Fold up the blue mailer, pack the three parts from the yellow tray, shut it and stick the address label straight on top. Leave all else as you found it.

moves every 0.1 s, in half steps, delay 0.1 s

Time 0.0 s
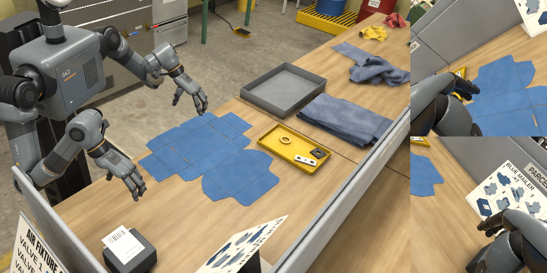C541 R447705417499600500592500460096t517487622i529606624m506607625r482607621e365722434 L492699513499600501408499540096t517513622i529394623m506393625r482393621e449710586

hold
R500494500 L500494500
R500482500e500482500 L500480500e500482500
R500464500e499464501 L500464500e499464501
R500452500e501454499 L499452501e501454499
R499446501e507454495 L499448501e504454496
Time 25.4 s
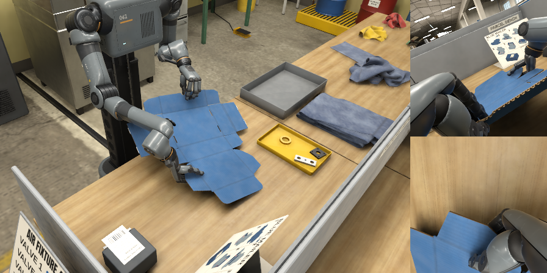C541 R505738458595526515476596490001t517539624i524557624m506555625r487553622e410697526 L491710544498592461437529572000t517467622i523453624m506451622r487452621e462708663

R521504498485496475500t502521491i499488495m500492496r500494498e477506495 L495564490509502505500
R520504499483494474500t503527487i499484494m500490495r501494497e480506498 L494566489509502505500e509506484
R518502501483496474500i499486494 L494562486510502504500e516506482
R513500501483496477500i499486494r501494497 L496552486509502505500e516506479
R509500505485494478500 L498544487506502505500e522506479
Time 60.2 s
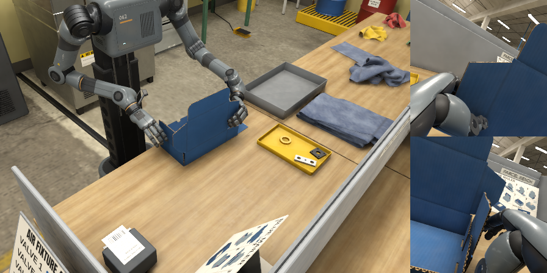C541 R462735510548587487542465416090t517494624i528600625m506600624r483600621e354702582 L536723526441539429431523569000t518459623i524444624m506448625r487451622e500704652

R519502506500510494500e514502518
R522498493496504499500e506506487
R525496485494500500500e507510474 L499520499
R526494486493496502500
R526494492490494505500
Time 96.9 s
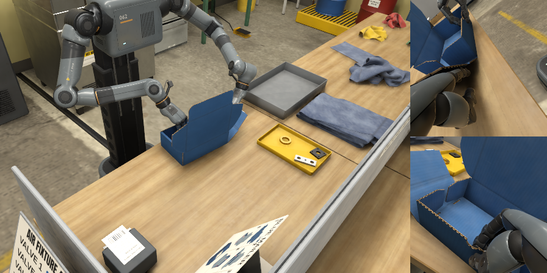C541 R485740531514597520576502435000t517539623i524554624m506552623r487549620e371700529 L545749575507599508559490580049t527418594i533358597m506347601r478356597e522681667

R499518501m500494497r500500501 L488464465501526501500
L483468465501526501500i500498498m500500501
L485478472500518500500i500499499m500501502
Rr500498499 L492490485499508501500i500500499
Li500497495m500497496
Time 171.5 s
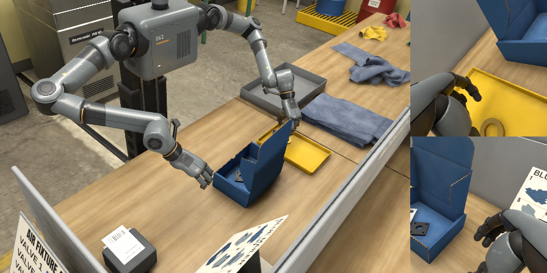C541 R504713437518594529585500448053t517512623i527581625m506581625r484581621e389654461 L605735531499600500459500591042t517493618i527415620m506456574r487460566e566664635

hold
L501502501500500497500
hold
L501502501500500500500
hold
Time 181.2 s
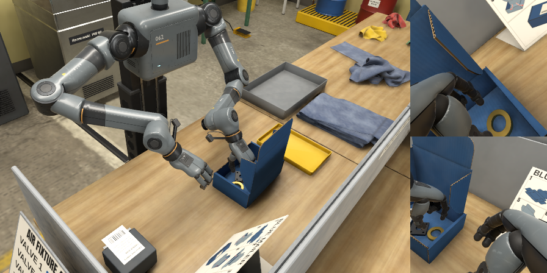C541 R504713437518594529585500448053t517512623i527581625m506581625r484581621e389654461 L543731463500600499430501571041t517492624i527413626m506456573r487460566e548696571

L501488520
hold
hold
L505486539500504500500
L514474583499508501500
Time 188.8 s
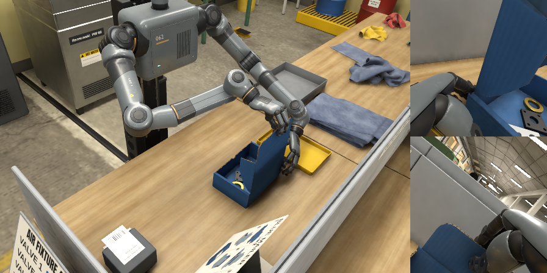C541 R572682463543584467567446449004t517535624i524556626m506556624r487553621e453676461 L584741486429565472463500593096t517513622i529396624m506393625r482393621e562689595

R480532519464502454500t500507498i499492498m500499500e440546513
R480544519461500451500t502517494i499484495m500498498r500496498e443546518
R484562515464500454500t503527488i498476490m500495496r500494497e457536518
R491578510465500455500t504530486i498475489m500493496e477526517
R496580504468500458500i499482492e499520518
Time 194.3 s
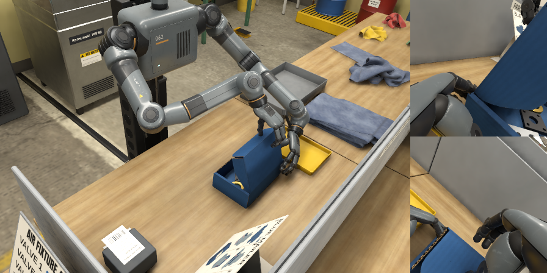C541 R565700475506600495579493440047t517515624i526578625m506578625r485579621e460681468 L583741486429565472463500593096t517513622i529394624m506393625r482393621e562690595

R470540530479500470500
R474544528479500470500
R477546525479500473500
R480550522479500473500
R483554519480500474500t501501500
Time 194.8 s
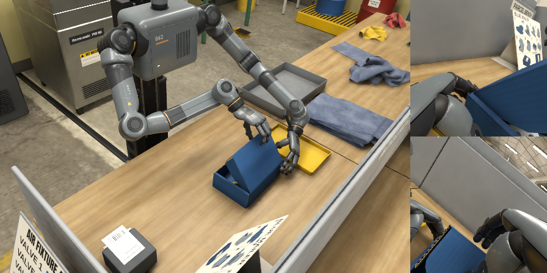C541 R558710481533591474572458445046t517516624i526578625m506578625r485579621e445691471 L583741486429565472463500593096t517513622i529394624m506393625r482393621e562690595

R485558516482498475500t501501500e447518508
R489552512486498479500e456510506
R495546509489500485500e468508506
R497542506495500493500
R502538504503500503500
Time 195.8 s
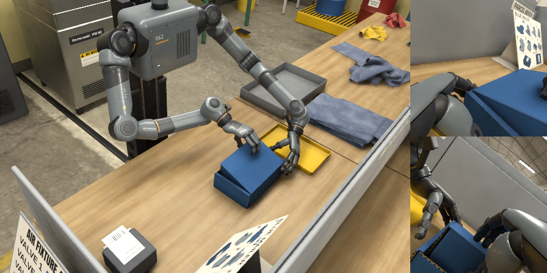C541 R555726485537589472571454446051t517512624i526579625m506580625r485579621e439695475 L583741486429565472463500593096t517513622i529393623m506393625r482393621e562689595

Rm500496499
R501508501t500506500i500498500m500497500r500499500
R492508506506500508500t500502500i500499500m500499500r500501500
R482506514512500516500t500499500i500501500m500501500r500502500
R477506517515502522500t500497500i500501500m500501500r500502500e490494491
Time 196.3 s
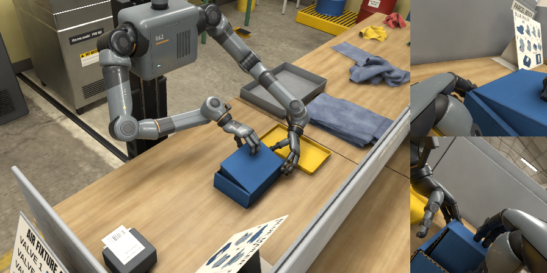C541 R552727486531592476573460444051t517513624i527580625m506581625r485576621e438695475 L584741486429565472463500593096t517513622i529395624m506393625r482393621e562689595

R480506517517502523500t500497500i500502500m500502500r500503500
R485510513518500525500 Li500499500
R491516510520500526500r500502500
R496522507521500527500
R500524503518500525500m500498500
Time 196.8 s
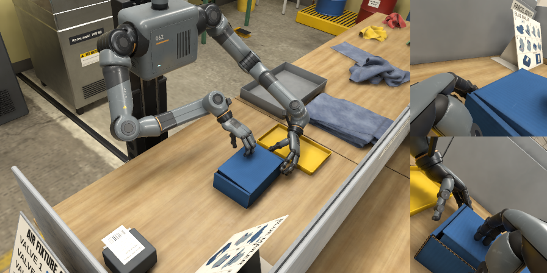C541 R548729489512599491578485439057t517510624i527582625m506585625r485579621e442695475 L583741486429565472463500593096t517513622i529396624m506393625r482393621e562689595

R501516501511500515500m500498500
R501508501505500507500m500498500
hold
hold
R492482500t500503500i500497500m500496500r500497500 L522458509t500498501i500502501m500503500r500503500e519482515
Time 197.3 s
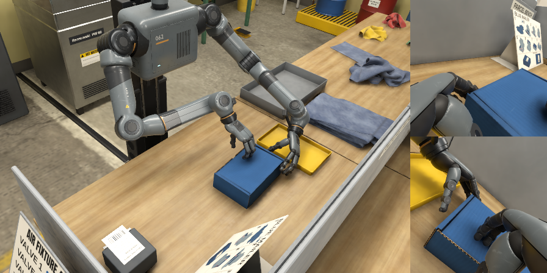C541 R548731489503600497579496439057t517510624i527582625m506585624r485579621e444694475 L583741486429565472463500593096t517513622i529396624m506393625r482393621e562689595

R484454497t500508500i499492500m500491500r500495500 L539416519t500496502i500505501m500505500r500505500e531466528
R480444487501498499500t500512500i499488500m500488500r500495500 L538416526500500497500t500495502m500505500r500505500
R471456479503496500500t500511500i499493500m500489500r500494500e456482471 L524442530501502496500i500505500m500505500r500505500
R457466461507494498500t500504500i499494500m500495500r501494500e432478465 L511460532501506487500t499493501i500504500m500505500r500505500
R446470443513490498500t500504500m500497500 L503466532503510479500i500503499m500505500r500505500
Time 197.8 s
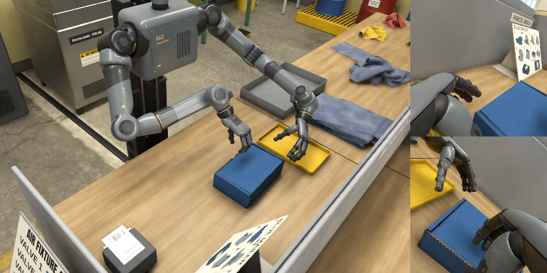C541 R541720486503600500580497441033t517522624i526571625m506571625r485572621e436691469 L590724492431567473464501593090t517508623i528403625m506399625r483400621e568682604

R433472428517486496500t500502499i500497499 L495470536504512469500t500495500i500504500m500505500r500505500
R424474420518484495500t500509498i500494499m500496499 L489472539504514463500t500497500i500504500m500505500r500505500
R417478413520482496500t500501500i500501500m500499500 L484476542505516462500t500497499i499505500m500505500r500505500
R416482411520482496500 L482480538505516462500t500497500i500504500m500505500r500505500
R418486409520484493500 L482486535505516462500t500496500i500504500m500505500r500505500
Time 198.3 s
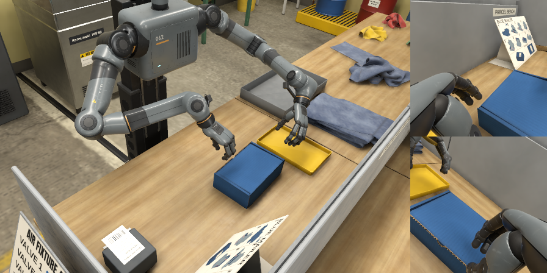C541 R521713465506598516588502453025t517526623i525567624m506568624r485569621e406677462 L588716502453587483477506597075t517499624i528409625m506407625r483408621e570675617

R416488411518486492500i500501500m500501500 L483488533505514464500t500495500i500505500m500505500r500505500
R417490413515490492500 L485488532504514469500m500505500r500505500
R417494413511492491500 L486490528504512471500t500496500i500505500m500505500r500505500
R415498421507496490500 L492494520502508480500t500496500i500505500m500505500r500505500
R414500428501502487500 L498498511501504490500t500496500i500505500m500505500r500505500
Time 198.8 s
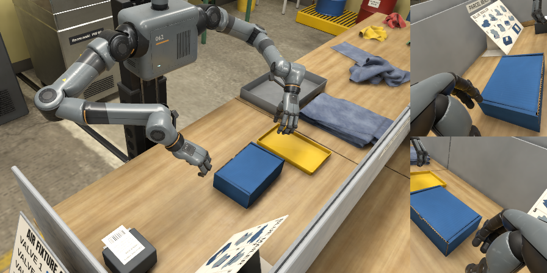C541 R498710441512595530593500463028t517525624i526569625m506569624r485569621e384658465 L585713510481598491491507599061t517493624i527416625m506415625r484416621e569668626

R408504438492510485500 L500500506t500496500i500505500m500505500r500505500
R401506445483514480500e426482573 Lt500496500i500505500m500505500r500505500
R393506454475518474500e426536606 Lt500496500i500505500m500505500r500505500
R385506457466524472500e430562631 Lt500496500i500505500m500505500r500505500
R382508463462528471500e446570643 Lt500496500i500505500m500505500r500505500
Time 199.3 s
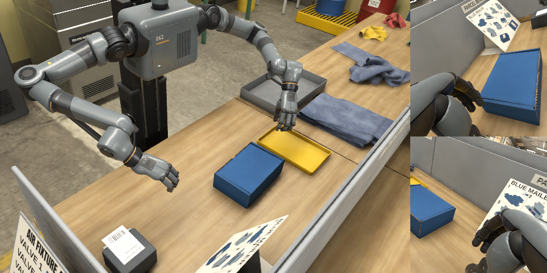C541 R468710423536593509584472453028t517525624i526569625m506569624r485569621e366658488 L584713511483598492492507599046t517487624i526425625m506424625r485425621e569668626

R384508467457530470500 Lt500495500i499505500m500505500r500505500
R387508470456532468500 Lt500495500i500505500m500505500r500505500
R390508473457532470500 Lt500495500i499505500m500505500r500505500
R397510477459530471500 Lt500495500i499505500m500505500r500505500
R406512479462526471500 Lt500495500i499505500m500505500r500505500
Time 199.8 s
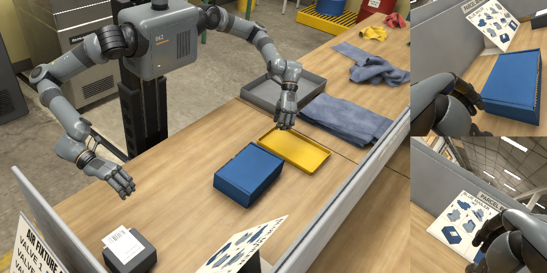C541 R437710413556573461556432453028t517525624i526569625m506569624r485569621e369683526 L584712511483598492493507599031t517480624i525433625m506432625r486432621e569668626

R423510481468522476500 Lt500495500i499506500m500505500r500505500
R440510483474516481500 Lt500495500i499506500m500505500r500505500
R468506490485508489500 Lt500495500i499506500m500505500r500505500
R491504498 Lt500495500i499506500m500505500r500505500
Lt500494500i499506500m500505500r500505500
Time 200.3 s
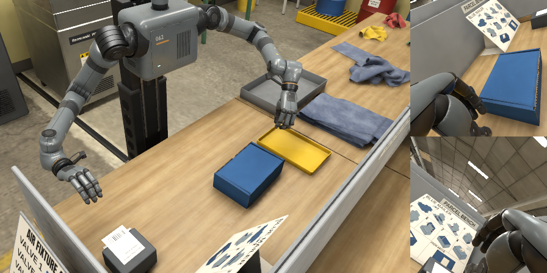C541 R423711409559556442540417461028t517525624i526569625m506569624r485569621e385697533 L584713511483598492492507599017t517473624i525441625m506439625r486439621e569668626

R503500503500500500500 Lt500494500i499506500m500505500r500505500
Lt500494500i500505500m500505500r500505500
Lt500494500m500505500r500505500
Lt500494500i500502499m500505500
R501498501e494496492 Lt500494500
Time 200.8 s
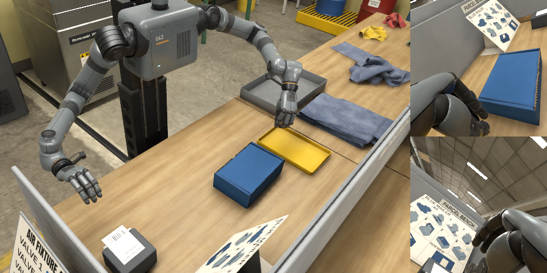C541 R423711409559556442540417461028t517525624i526569625m506569624r485569621e385697533 L584713511483598492492507599001t517464624i524448625m506447625r487447621e569668626

Lt500494500
R502498504 Lt500495498i500503499m500502499
Lt501490496i499507498m500503498
Lt501493497i500505498m500502499
R507512495 Lt500497499i500503499m500501500
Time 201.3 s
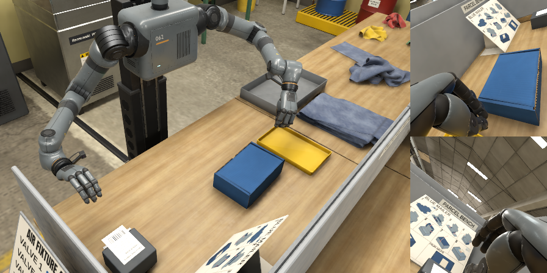C541 R423711409559556442540417461028t517525624i526569625m506569624r485569621e384696533 L584712511483598492492507599000t517459623i524449625m506450624r487448621e569668626

R520542478 Lm500501500
R533570460 Lm500500499
R540580453
R540574456e538524437
R534552466e529514448
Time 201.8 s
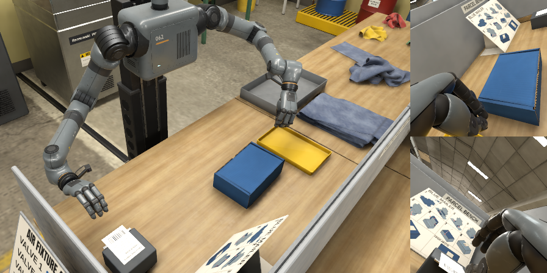C541 R431727399560556442540417461028t517525624i526569625m506569624r485569621e393703521 L584713510483598492492507599000t517460623i524448625m506449624r487448621e569668626

R527532473e522508458 Lm500501500
R524522479e518506465
R520518483e514504470
R518514486
R512510489
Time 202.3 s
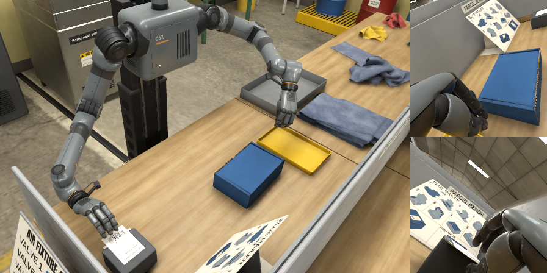C541 R436734393559556442540417461028t517525624i526569625m506569624r485569621e397705514 L584712511483598492492507599000t517460623i524448625m506450624r487448621e569668626

R507504495
hold
hold
hold
hold
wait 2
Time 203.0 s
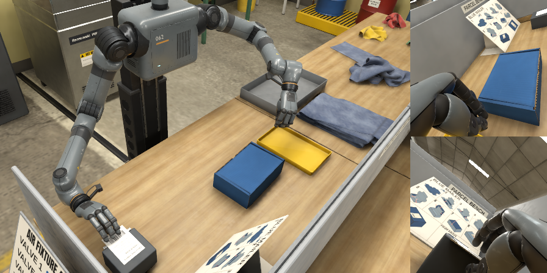C541 R438734392559556442540417461028t517525624i526569625m506569624r485569621e398705513 L584712511483598492492507599000t517460623i524448625m506450624r487448621e569668626

Rt500504500i500497500m500496500r500495500
Rt500505500i500496500m500495500r501494500
Rt500505500i500495500m500495500r501494500
Rt500505500i500495500m500495500r501494500
Rt500504500i500495500m500495500r501494500
Rt499505500i500495500m500495500r501494499
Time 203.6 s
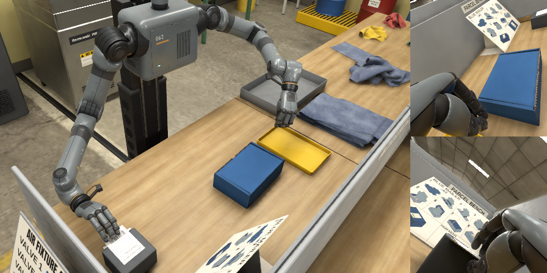C541 R438734392559556442540417461012t517532624i525561625m506561625r486559621e398705513 L584712511483598492492507599000t517460623i524448625m506450624r487448621e569668626

Rt499505500i500495500m500495500r501494499
Rt500505500i500495500m500495500r501494500
Rt500505500i500495500m500495500
Rt500505500i500495500m500497500r500499500
Rt500502499i500497500m500499499r500499499
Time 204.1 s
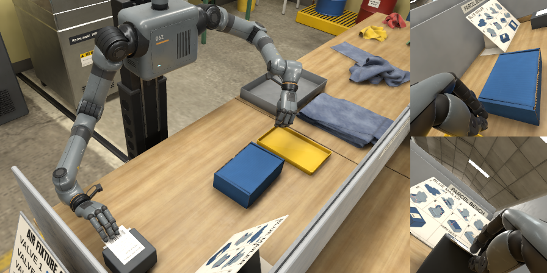C541 R437734392559556442540417461003t516536624i524556625m506556626r487553622e398705513 L584712511483598492492507599000t517460623i524448625m506450624r487448621e569668626

R501502501t501507497i500497498m500497498r500498499
Rt502512496i500495498m500496498 Li500502499
Rt502514495i499493497m500495498
Rr500498499
Rm500494497r500497499 Li500503499
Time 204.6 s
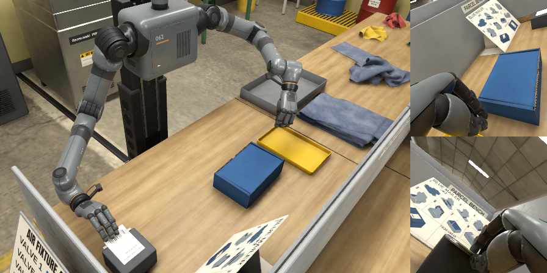C541 R438734392559556442540417461000t517540623i524555625m506556625r487553621e398705513 L584712511483598492492507599000t517460623i524448625m506450624r487448621e569668626

Rt501510497
hold
hold
hold
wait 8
R500504503
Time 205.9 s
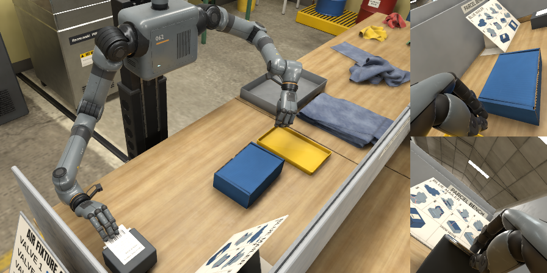C541 R438734392559555442540417461000t516540623i524555625m506556625r487553621e398705513 L584712511483598492492507599000t517460623i524448625m506450624r487448621e569668626

R499498504
R496492507
R492482512
R487474518t502510497i499492497r500496498
R484466521m500496499r500498499
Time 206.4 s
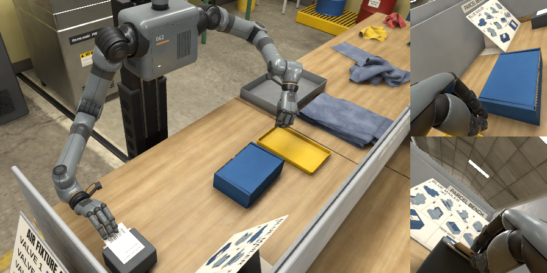C541 R436730394559556442540417461000t516541623i524554624m506554624r487551620e396704516 L585713510483598492492507599000t517460623i524448625m506450624r487448621e569668626

R487460518
R487456518
R481450521
R470438533e460476526
R462428541e455470535
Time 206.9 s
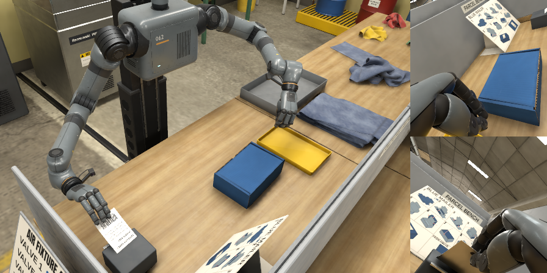C541 R430717399559556442540417461000t516541623i524553624m506554625r487550620e388700523 L585713510483598492493507599000t517460623i524448625m506450624r487448621e569668626

R460426544e462472536
R468438536e473478527
R485468519
hold
hold
